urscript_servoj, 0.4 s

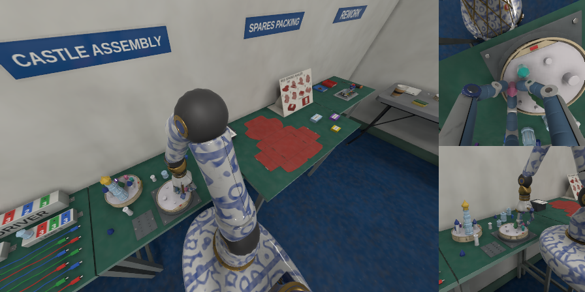R joints -1 19 9 134 -6 27 -25, 379 51 59, 0 0 -100, 77 64 0, 17, tips 0 -16 144, 14 9 145, -15 9 145. Torso joints 515. Base. Camera 6 106 739, 56 -39 -73, -57 -82 0
servoj([-0.0195, 0.3317, 0.1527, 2.3389, -0.1056, 0.4774, -0.4344])
rq_move(224)
set_thumb([0.000, -0.016, 0.144])
set_index([0.014, 0.009, 0.145])
set_middle([-0.015, 0.009, 0.145])
set_torso([0.515])
set_base([0.000, 0.000, 0.0000])

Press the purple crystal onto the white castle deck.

servoj([0.0642, 0.2515, 0.1606, 2.2380, -0.0586, 0.6586, -0.5497])
rq_move(211)
set_thumb([0.000, -0.020, 0.146])
set_index([0.018, 0.011, 0.146])
set_middle([-0.018, 0.010, 0.146])
set_base([0.000, 0.000, 0.0001])
